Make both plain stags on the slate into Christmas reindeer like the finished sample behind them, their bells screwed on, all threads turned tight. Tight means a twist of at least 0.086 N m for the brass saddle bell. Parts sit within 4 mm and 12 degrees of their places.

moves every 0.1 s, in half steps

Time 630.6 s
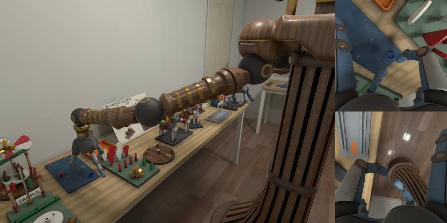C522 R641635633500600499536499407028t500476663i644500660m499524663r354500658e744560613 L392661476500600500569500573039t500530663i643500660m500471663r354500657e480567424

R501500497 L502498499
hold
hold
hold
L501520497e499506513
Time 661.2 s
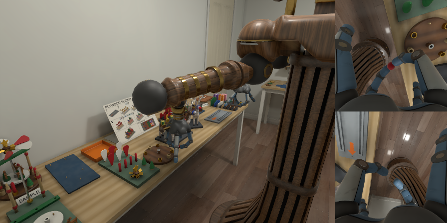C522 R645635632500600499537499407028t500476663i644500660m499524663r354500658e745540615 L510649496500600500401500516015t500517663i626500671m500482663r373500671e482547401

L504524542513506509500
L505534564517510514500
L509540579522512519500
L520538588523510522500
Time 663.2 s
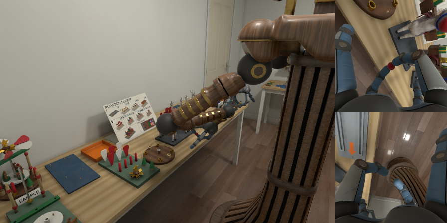C522 R645635632500600499537499407028t500476663i644500660m499524663r354500658e745540615 L544658551440571537427433512015t500517663i626500671m500482663r373500671e496602471

L510496507
L510498507502500504500
L511502506503500503500e531544477
L515504504503500503500e564588432
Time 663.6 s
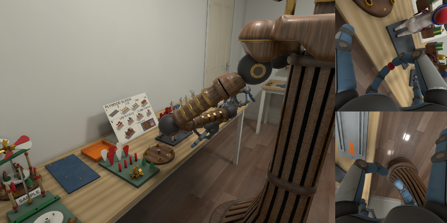C522 R645635632500600499537499407028t500476663i644500660m499524663r354500658e745540615 L546658553439569538429431511015t500517663i626500671m500482663r373500671e500607472

L513498505504500505500e589604414
L512488512508498507500e600596429
L523482538517492514500e592570490
L539480563529490520500e587554533
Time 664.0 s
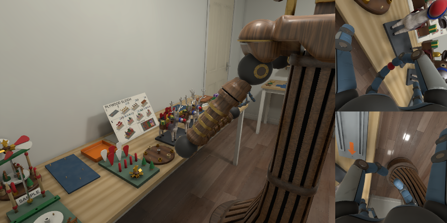C522 R645635632500600499537499407028t500476663i644500660m499524663r354500658e745540615 L549656558434563540432426505015t500517663i626500671m500482663r373500671e520627460

L542476569534492522500e588550526
L533466560536496521500e585546504
L523446542537502523500e563532489
L514430527535506524500e540520482
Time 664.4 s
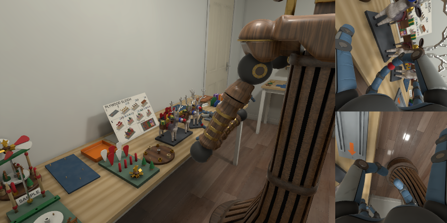C522 R645635632500600499537499407028t500476663i644500660m499524663r354500658e744540615 L556647572424541550445418483015t500517663i626500671m500482663r373500671e538636462

L506418517530510524500e512506482
L497416512525514522500e480492496
L484442518518510516500e467486504
L475472522511506510500e474488505
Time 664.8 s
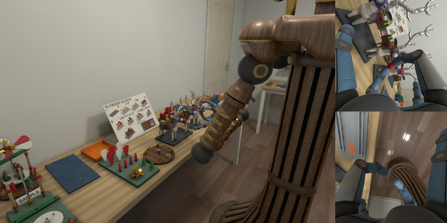C522 R645635632500600499537499407028t500476663i644500660m499524663r354500658e744540615 L555631576423520561455415472015t500517663i626500671m500482663r373500671e537636461

L481488515
hold
hold
hold
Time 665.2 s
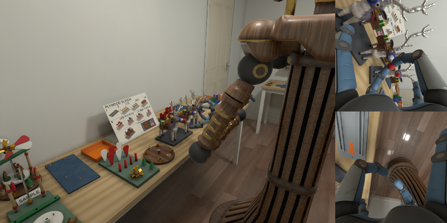C522 R645635632500600499537499407028t500476663i644500660m499524663r354500658e744540615 L553629578424517562457415471015t500517663i626500671m500482663r373500671e535635461

hold
Lm501505497
hold
hold
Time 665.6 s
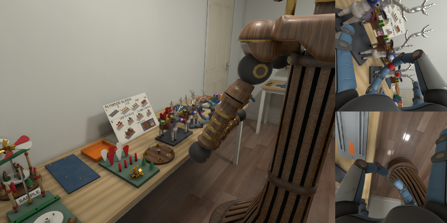C522 R645635632500600499537499407028t500476663i644500660m499524663r354500658e744540615 L553629578424517562457415471015t500517663i626500671m501482663r373500671e535635461

L499500498
L496502502
L495502502
L495500502
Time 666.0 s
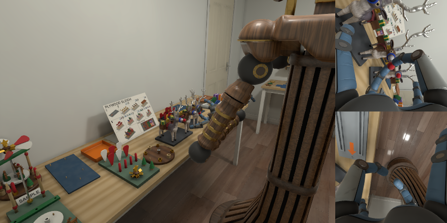C522 R645635632500600499537499407028t500476663i644500660m499524663r354500658e744540615 L552630579424517562457415471015t500517663i626500671m501482663r373500671e534635461

L495500502
L496500502
L497500499
L497500499
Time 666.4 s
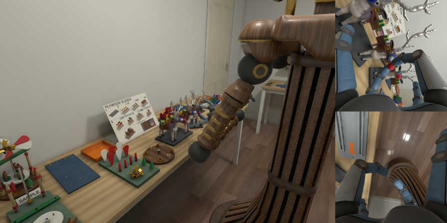C522 R645635632500600499537499407028t500476663i644500660m499524663r354500658e744540615 L551630580424517562457415471015t500517663i626500671m501482663r373500671e534635461

L496500500
L495500502
L495500502
L495500502
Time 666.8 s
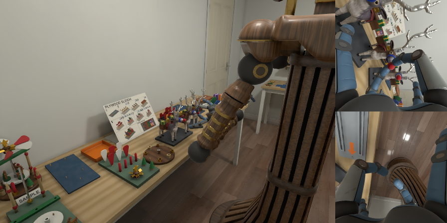C522 R645635632500600499537499407028t500476663i644500660m499524663r354500658e744540615 L550630581424517562457415471015t500517663i626500671m501483663r373500671e534635461

L495500502
L495500502
L496500502m499505497
L497500499
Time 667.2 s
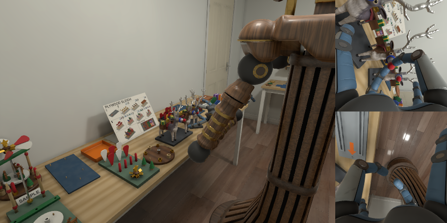C522 R645635632500600499537499407028t500476663i644500660m499524663r354500658e744540615 L549631582424517562457415471014t500517663i626500671m501483663r373500671e534634461

L499500498
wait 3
Lt500499499m500502498
Lt500499500m500501500
Lt500501500m500499500
Lt500502500m500498500
Lt500503500m500497500
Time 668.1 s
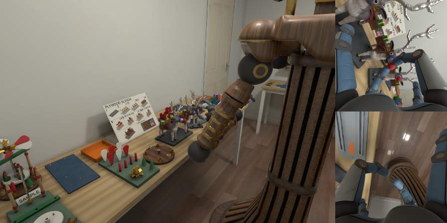C522 R645635632500600499537499407028t500476663i644500660m499524663r354500658e744540615 L549631582424517562457415471017t500519663i626500671m500482663r373500671e533634461

Lt500503500m500497500
Lt500505500i508500495m500495500r492500495
Li513500492r488500492
Lt500502500i513500491r487500491
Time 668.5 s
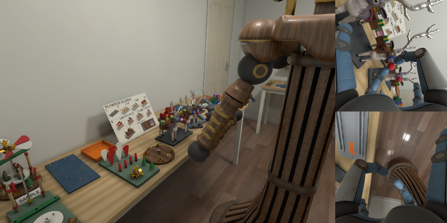C522 R645635632500600499537499407028t500476663i644500660m499524663r354500658e744540615 L548631582424517562457415471027t500524663i633500668m500477663r367500667e533634461

Li512500491r490500492
Lr492500494
Li506500495
L507498486r496500497
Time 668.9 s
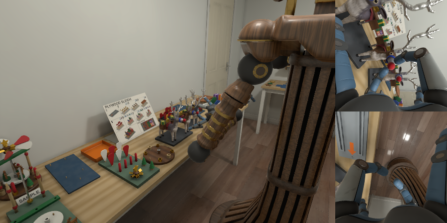C522 R645635632500600499537499407028t500476663i644500660m499524663r354500658e744540615 L548631582424517562457415471028t500524663i644500659m500476663r355500659e533634461

L519496469497498497500
L514500454491496491500
L498510446485494481500
L483522442479492477500
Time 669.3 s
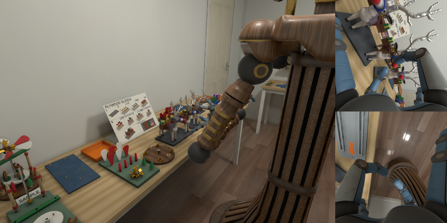C522 R645635632500600499537499407028t500476663i644500660m499524663r354500658e744540615 L551631575424524560453416474028t500524663i646500658m500476663r354500658e533635458

L481532443476490476500
L484546446473490475500e515508469
L493560450471492476500e520510471
L496568451470494476500e515508476
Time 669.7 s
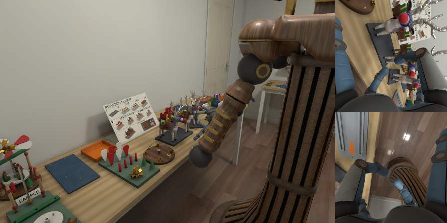C522 R645635632500600499537499407028t500476663i644500660m499524663r354500658e744540615 L547643561428551547437423488028t500524663i646500658m500476663r354500658e534635451

L490566449470494476500e508504474
L476552443471494476500e498498466
L462534434473494475500e488490455
L447520425474494472500e482486445
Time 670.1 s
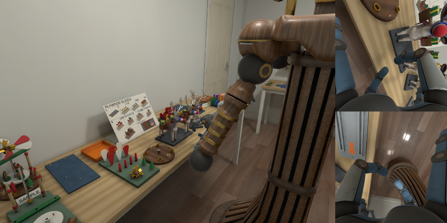C522 R645635632500600499537499407028t500476663i644500660m499524663r354500658e744540615 L543656549438572531425434500028t500524663i646500658m500476663r354500658e532634442

L436510421476492471500e483484438
L432504421476492471500e490486439
L432504421476494471500e495486441
L433504418476494471500e499486444
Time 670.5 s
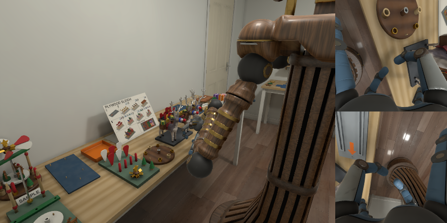C522 R645635632500600499537499407028t500476663i644500660m499524663r354500658e744540615 L529658531454588515412453507028t500524663i646500658m500476663r354500658e529630428

L434506416476494471500e483476446
L442496414480496470500e468462444
L449480411485500467500e464454435
L461464412492504467500e453436425
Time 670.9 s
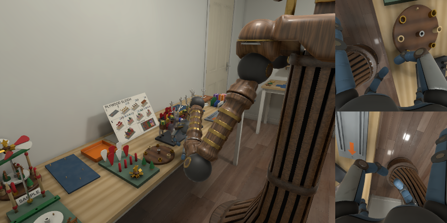C522 R645635632500600499537499407028t500476663i644500660m499524663r354500658e745540615 L518658514473596501404473510028t500524663i646500658m500476663r354500658e523622413

L470452419496508467500e441412417
L479454433500508471500e444406424
L487472451501504478500e460422439
L494488472501502487500e473444464
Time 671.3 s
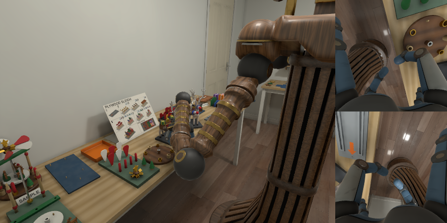C522 R645635632500600499537499407028t500476663i644500660m499524663r354500658e745540615 L513650498495600500401495515028t500524663i646500658m500476663r354500658e513604396

L497496488499502494500e477462484
L500500496e483478497
Le491492500
hold
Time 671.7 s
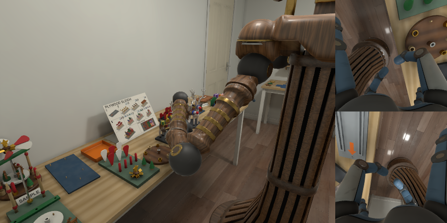C522 R645635632500600499537499407028t500476663i644500660m499524663r354500658e745540615 L513649496499600500401499516028t500524663i646500658m500476663r354500658e510599394

hold
hold
hold
hold
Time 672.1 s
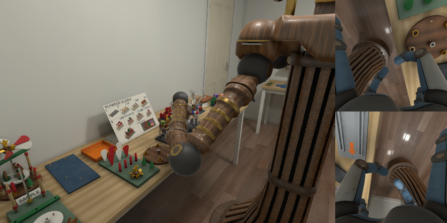C522 R645635632500600499537499407028t500476663i644500660m499524663r354500658e745540615 L513649496499600500401499516028t500524663i646500658m500476663r354500658e510599394

hold
hold
hold
hold
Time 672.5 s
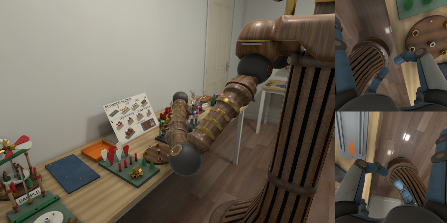C522 R645635632500600499537499407028t500476663i644500660m499524663r354500658e745540615 L513649496499600500401499516028t500524663i646500658m500476663r354500658e510599394

done
